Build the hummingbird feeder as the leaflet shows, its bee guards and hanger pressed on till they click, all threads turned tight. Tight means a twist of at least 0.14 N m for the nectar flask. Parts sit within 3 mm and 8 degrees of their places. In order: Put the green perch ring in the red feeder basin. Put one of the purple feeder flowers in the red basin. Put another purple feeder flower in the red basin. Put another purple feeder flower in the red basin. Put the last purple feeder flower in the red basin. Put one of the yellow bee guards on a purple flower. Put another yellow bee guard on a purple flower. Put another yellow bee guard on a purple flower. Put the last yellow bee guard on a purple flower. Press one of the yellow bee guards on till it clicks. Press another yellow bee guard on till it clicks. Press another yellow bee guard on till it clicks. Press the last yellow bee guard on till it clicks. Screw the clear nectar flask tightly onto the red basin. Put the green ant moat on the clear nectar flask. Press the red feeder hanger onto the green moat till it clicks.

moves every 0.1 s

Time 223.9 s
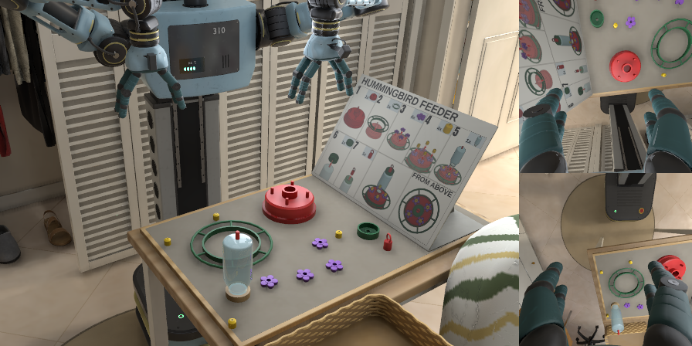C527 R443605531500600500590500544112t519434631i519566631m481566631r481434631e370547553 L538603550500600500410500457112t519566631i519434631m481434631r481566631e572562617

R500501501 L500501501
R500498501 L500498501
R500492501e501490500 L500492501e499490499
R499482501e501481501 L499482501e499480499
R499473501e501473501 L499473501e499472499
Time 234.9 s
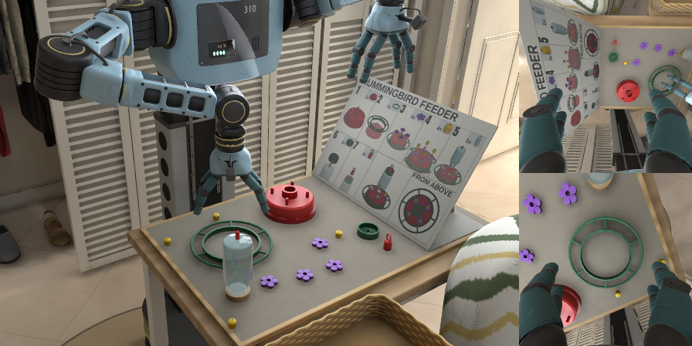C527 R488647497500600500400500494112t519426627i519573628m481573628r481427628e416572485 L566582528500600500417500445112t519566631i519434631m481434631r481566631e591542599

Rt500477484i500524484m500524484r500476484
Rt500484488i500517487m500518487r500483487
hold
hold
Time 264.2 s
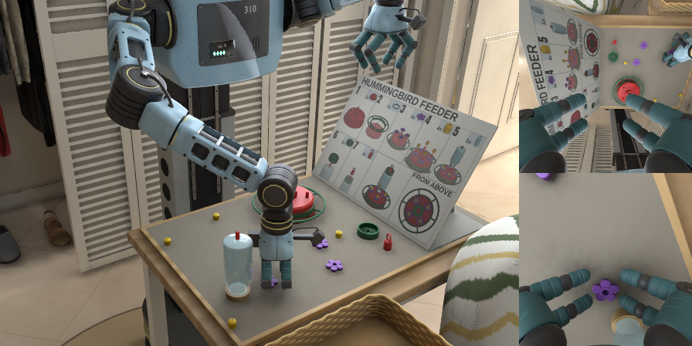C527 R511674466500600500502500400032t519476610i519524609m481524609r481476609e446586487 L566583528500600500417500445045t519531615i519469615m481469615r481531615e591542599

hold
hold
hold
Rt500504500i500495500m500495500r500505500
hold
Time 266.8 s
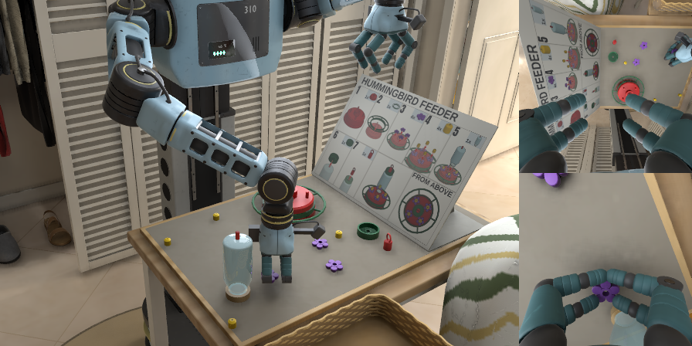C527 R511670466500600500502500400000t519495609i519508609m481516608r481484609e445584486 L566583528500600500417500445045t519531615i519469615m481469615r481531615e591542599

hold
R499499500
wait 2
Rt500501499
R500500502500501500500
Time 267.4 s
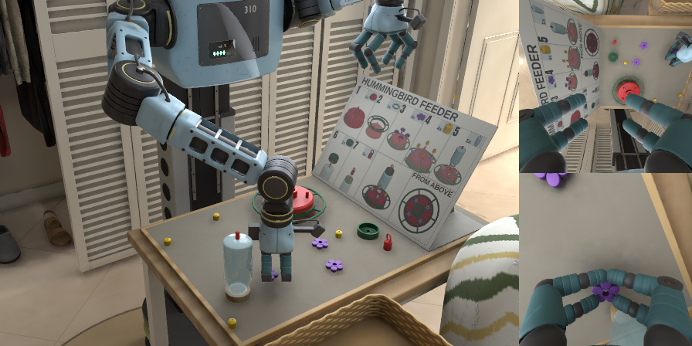C527 R511670466500600500502500400000t519495609i519508609m481516608r481484609e444583486 L566583528500600500417500445045t519531615i519469615m481469615r481531615e591542599

R500499508500505500500
R501497515500509500500e501492498
R502493524499515500500
R503490531499520500500
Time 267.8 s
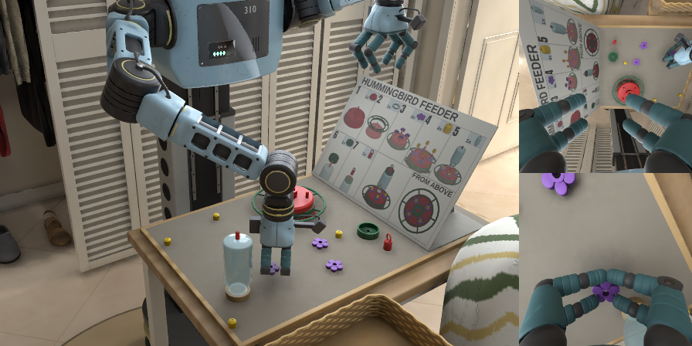C527 R512668471500600500491500400000t519495608i519508609m481516609r481484609e444582486 L566583528500600500417500445045t519531615i519469615m481469615r481531615e591542599

R503488536500523500500
R503487537500524500500i500499499
R503487537501525500500
R504487537501525500500
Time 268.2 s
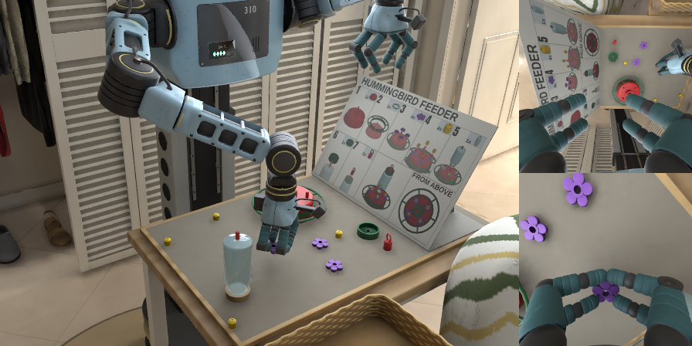C527 R514664482500600499465499406000t519495608i519508609m481516609r481484609e444579485 L566583528500600500417500445045t519531615i519469615m481469615r481531615e591542599

R504487538500525500500
R504487538500525500500
R504487539500525500500
R503488538500525500500
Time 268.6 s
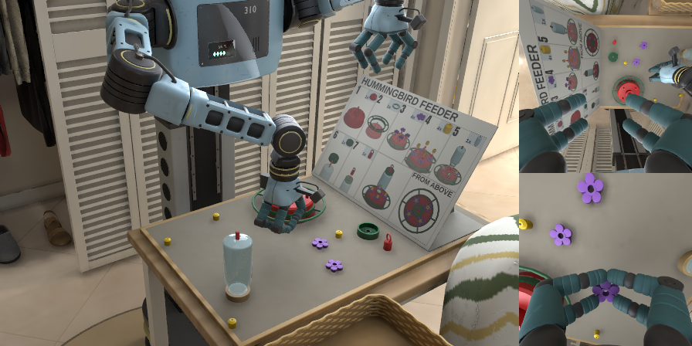C527 R516660494500600499441499419000t519495608i519508609m481516609r481484609e445578485 L566583528500600500417500445045t519531615i519469615m481469615r481531615e591542599

R503489538500525500500
R503491539501526500500
R504493539501526500500
R504496540501525500500
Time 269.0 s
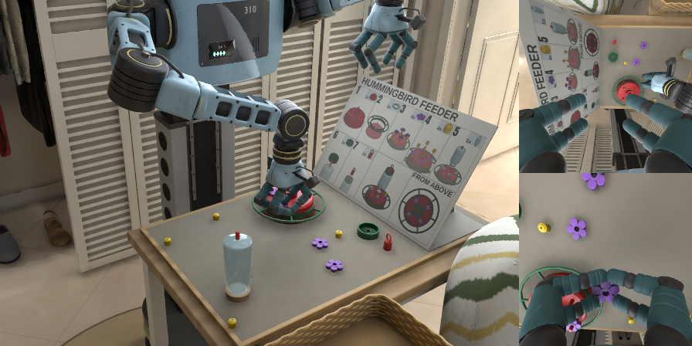C527 R517657504500600499423500436000t519495608i519508609m481516609r481484609e448577486 L566583528500600500417500445045t519531615i519469615m481469615r481531615e591542599

R504499540500525500500
R504501539500525500500
R503504536500523500500
R503506532500520499500
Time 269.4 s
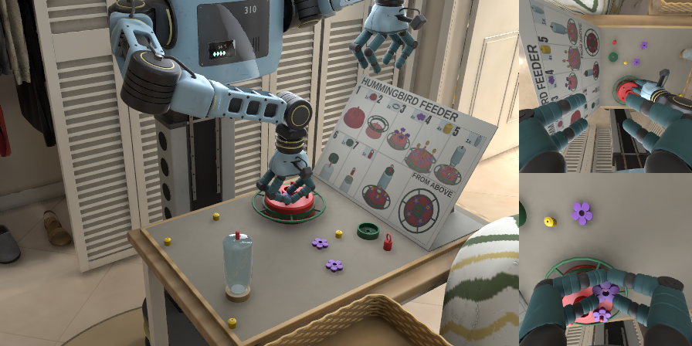C527 R519657518500600499408499461000t519495608i519508609m481516609r481484609e453579487 L566583528500600500417500445045t519531615i519469615m481469615r481531615e591542599

R502507525500516499500
R501506518500512500500i500498499
hold
hold
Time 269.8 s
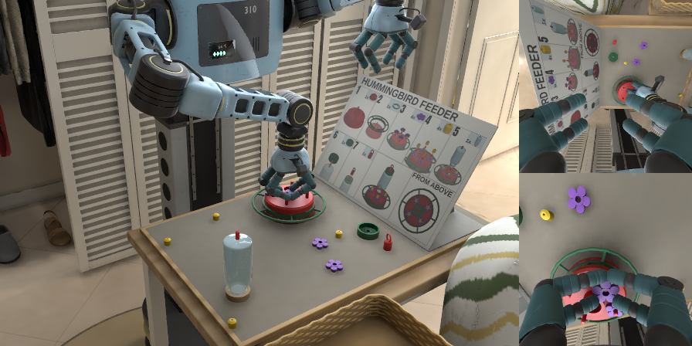C527 R520658523500600499404499473000t519495608i519508609m481516609r481484609e456581489 L566583528500600500417500445045t519531615i519469615m481469615r481531615e591542599

R499502502
hold
R499501501
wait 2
R499502501
R500503501
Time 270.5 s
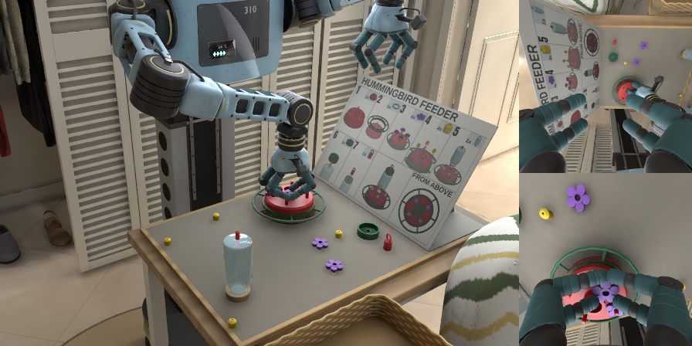C527 R520659524500600499404499473000t519495608i519508609m481516609r481484609e457581489 L566583528500600500417500445045t519531615i519469615m481469615r481531615e591542599

R500505501
R500506501
R499508501
R499509501
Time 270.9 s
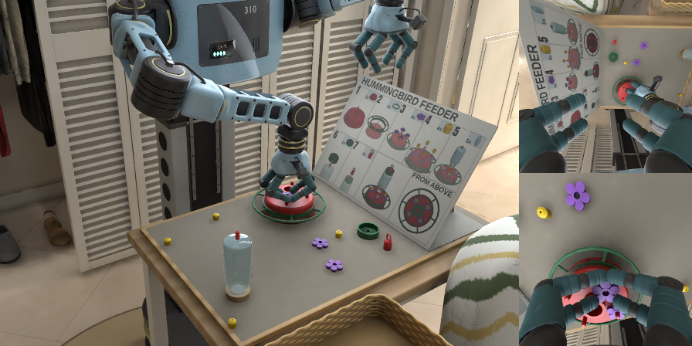C527 R520661524499600499404499473000t519495608i519508609m481516609r481484609e457582489 L566583528500600500417500445045t519531615i519469615m481469615r481531615e591542599

R499510500
R499511500500500499500
R499510500
R499508500
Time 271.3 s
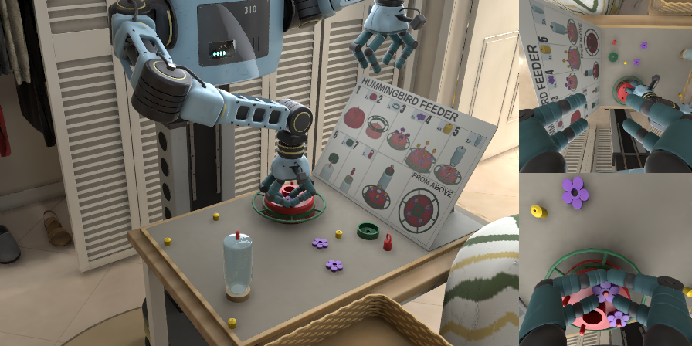C527 R520664524500600499404500473000t519495608i519508609m481516609r481484609e457583490 L566583528500600500417500445045t519531615i519469615m481469615r481531615e591542599

R499505500
hold
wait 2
Rt500500499i500499499
Rt500495501i500503500m500501500r500499500
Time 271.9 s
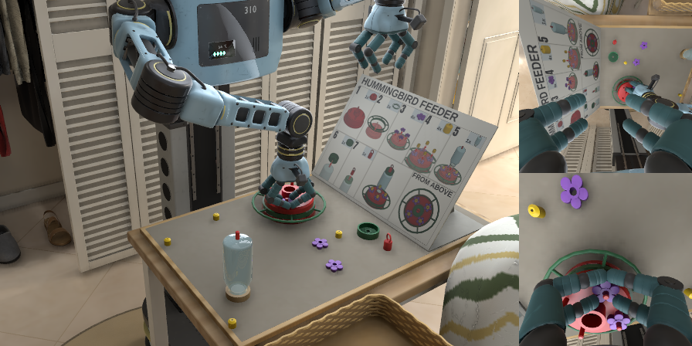C527 R520664524500600499404500473000t519495608i519508609m481516609r481484609e457584490 L566583528500600500417500445045t519531615i519469615m481469615r481531615e591542599

Rt500486501i500511500m500505500r500495500
Rt500482501i500516501m500508501r500492501
Rt500485500r500492501
Rt500493499i500508500
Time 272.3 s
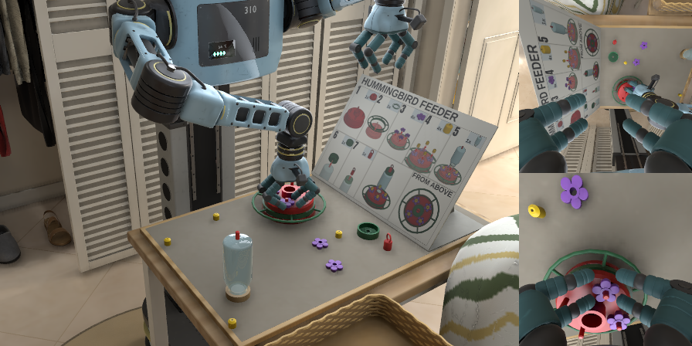C527 R520664524500600499404500473023t519480610i519519609m481521609r481479609e457584490 L566583528500600500417500445045t519531615i519469615m481469615r481531615e591542599

Rt500498500
Rr500499500
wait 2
R499490501
R500479499
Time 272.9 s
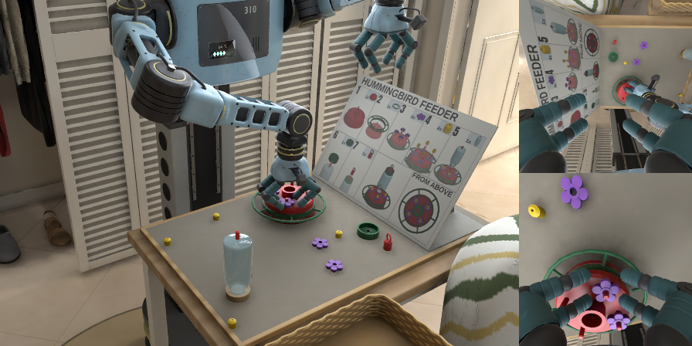C527 R520664524500600499404500473032t519476609i519525609m481524609r481476609e457584490 L566583528500600500417500445045t519531615i519469615m481469615r481531615e591542599

R508474489500498500500
R517479477500496500500
R529492463501494500500
R535506454501493501500
